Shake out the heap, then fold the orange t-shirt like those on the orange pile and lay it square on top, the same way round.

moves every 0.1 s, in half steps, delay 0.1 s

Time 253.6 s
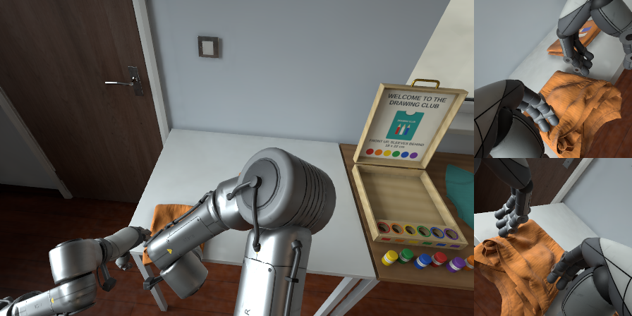C544 R470689340501600510482491598054t513516634i524586636m506586635r489586632e519567306 L434688341501600509450508414054t513485633i525415635m507414635r489414631e355695296

B530492499
B541489499
B547487499
B548486498
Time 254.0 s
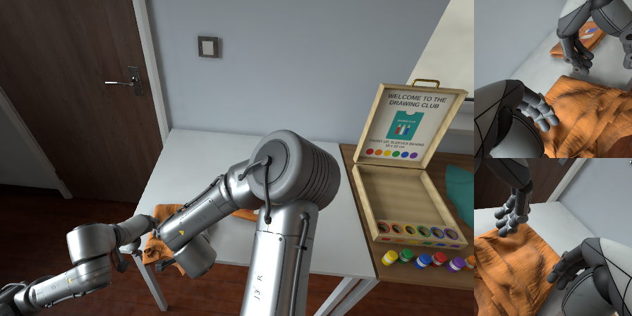C544 R475689352501600509483491598054t513516634i524586636m506586635r489586632e523567316 L439689354501600509450508414054t513485633i525415635m507414635r489414631e360695306

L501496494500500500500 B545487498
B537490499
R499496495500500500500 B526493499
B513496499
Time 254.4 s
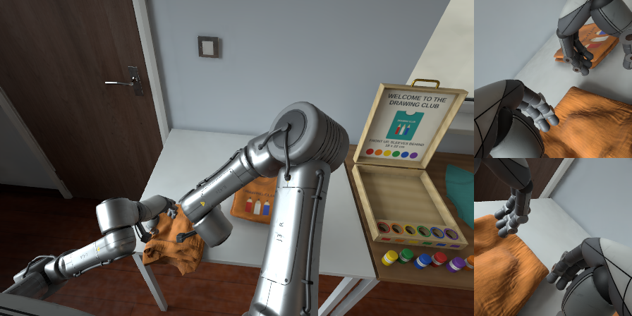C544 R483689369501600509483491598054t513516634i524586636m506586635r489586632e531567333 L447689370501600508450507414054t513485633i525415635m507414635r489414631e368695324

L497496494
hold
hold
hold
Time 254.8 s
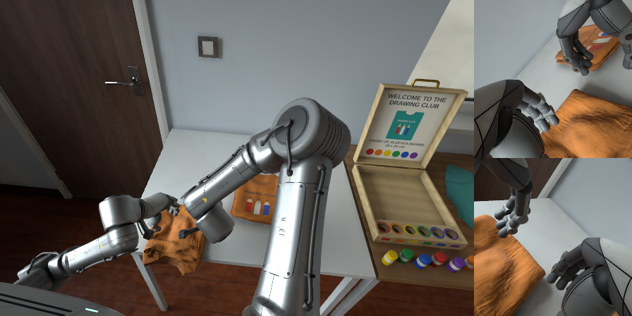C544 R484688370501600509483491598054t513516634i524586636m506586635r489586632e532567336 L448688371501600509450508414054t513485633i525415635m507414635r489414631e369695327

hold
hold
hold
R494498506497500501500t500501500i500499500m500499500r500499500 L493498508497496501500t500499500i500501500m500501500r500501500
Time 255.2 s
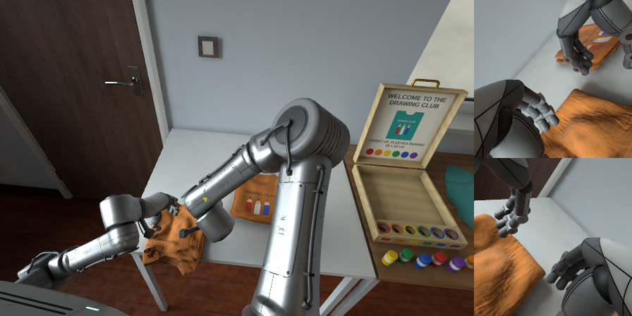C544 R484689370501600509483491598054t513516634i524586636m506586635r489586632e532567336 L448689372501600508450508414054t513485633i525415635m507414635r489414631e369695327

R490498517496500500500t501505500i500495500m500495500r500495500 L483498520496492500500t501495500i500504500m500504500r500504500
R482498534493500500500 L474498536493486500500t501495500i500505500m500505500r500505500
R476498544488502500500t501505500i500495500m500495500r500495500 L468498546490480501500t501495500i500505500m500505500r500505500
R475496550487502502500t500501500i500499500m500499500 L467498552488478500500t500497500
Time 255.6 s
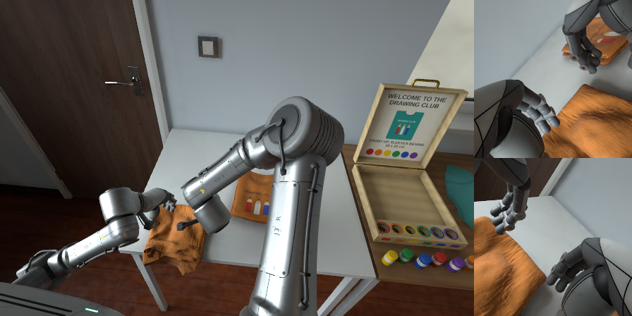C544 R481689375501600505483495599046t514520634i524582636m506581635r489582632e529566336 L444689377500600504456504410045t514480633i525419635m507418635r489418631e369694328

R477496551487500502500t500508499i500495499m500497499e460498504 L470498554488478500500t500496500i500502500m500501500
R480496553487500502500t500501500i500499500m500499500e474508508 L475496555488478500500t500501500m500501500
R484500555487502502500t500503500i500497500m500498500e491522516 L480498553487480502500t500500501e495468532
R484514558485500503500t500498501i500501501m500500501e525554529 L485514554485486503500t500494500i500504500m500503500e482460534
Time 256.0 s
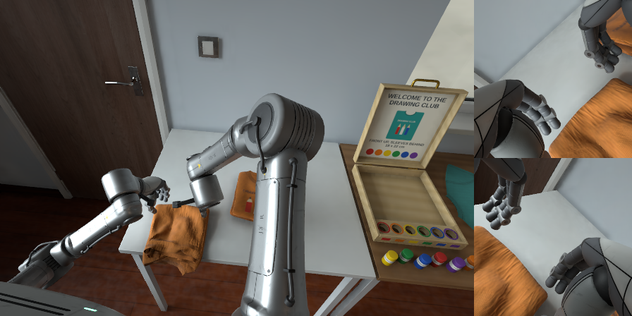C544 R476689386500600495484505599039t514524634i524579635m506579635r489580632e521565337 L438689388500600494471495405041t514478633i525421635m507421635r489420631e370691332

R487526557485498503500e558588539 L485526554485494503500t500500501i500499500m500500501
R494530545485496503500e559588534 L492528542487498502500t500501500i500499500m500499500
R500524528489498503500e537568524 L496522526491498499500
R501512510 L499510509t500501500
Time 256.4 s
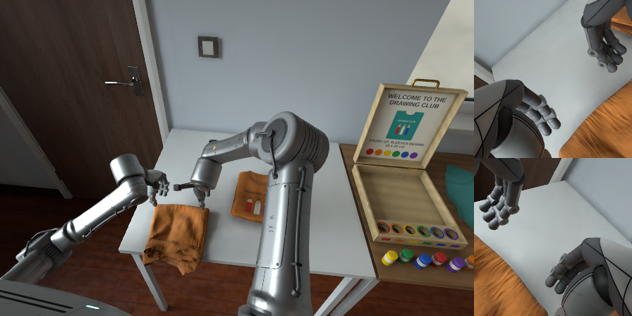C544 R474695397500599483483517597040t514523634i524579636m506579636r489580632e530581343 L436695399499598483476483405040t514478634i525421635m507421635r489420631e368685337

hold
hold
L501498498
hold
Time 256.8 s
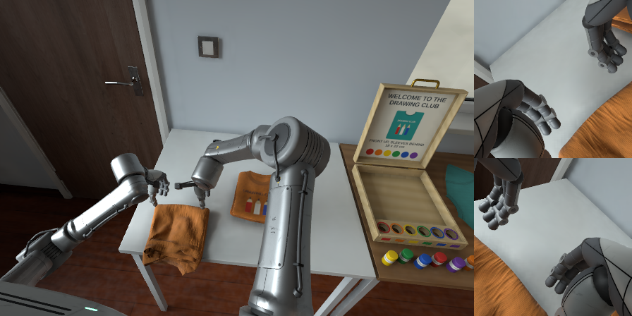C544 R474695397499599483483517597040t514523634i524579636m506579636r489580632e530582344 L435695399500598483476483404041t514478634i525421635m507421635r489420631e368685337

hold
L501498498
L501498498
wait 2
R499516497e502522508 L503514499502500501500
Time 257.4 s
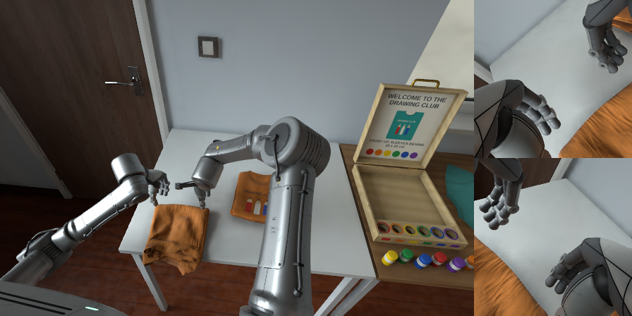C544 R474695398499599483483517597040t514523634i524579636m506579636r489580632e530582344 L435695399500599483476483404041t514478634i525421635m507421635r489420631e368685337

R499532497503500499500e501538514 L504532500504502500500
R499542497505502499500e494538515 L504542500504502500500
R498542499507502500500e481528512 L504542500504502500500
R498542496 L505540499504502500500
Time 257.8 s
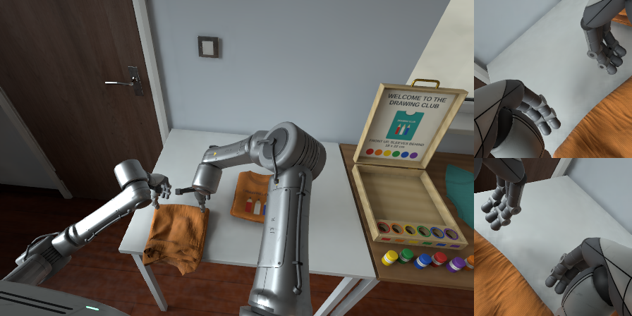C544 R474702398499599485484515598040t514523634i524579636m506579636r489580632e530586345 L436702400499599485475485404041t514478634i525421635m507420635r489420631e368687335

R498538496504500500500e486532512 L505536499504500500500
R501522498e495524509 L504524498504500500500
R501508498e500514504
Re501510503 L501498498
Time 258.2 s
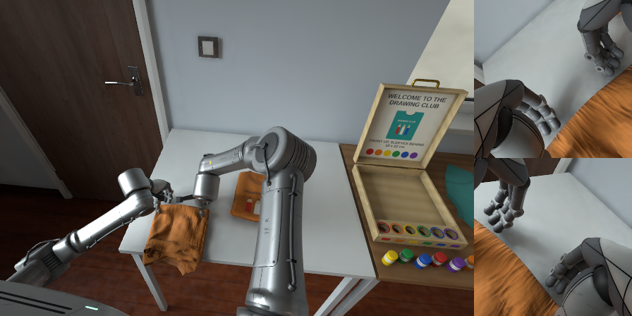C544 R473708398499599487484512598040t514523634i524579636m506579636r489580632e527591347 L437708400499599488474488404041t514478634i525421635m507420635r489420631e367691332

Ri500500499
hold
L501500498
R501500498t500499499 L501502498
L502504497
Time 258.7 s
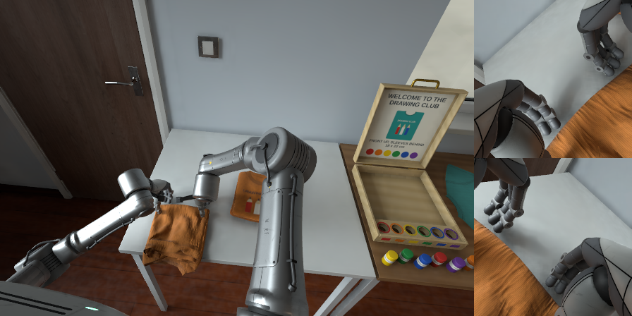C544 R473708398499599487484512598041t514522634i524579635m506579636r489580632e527591347 L437709400499599488474488404041t514478634i525421635m507420635r489420631e367691331

R500502496 L502504497
L499506497
L499506497
R501500498 L501504498
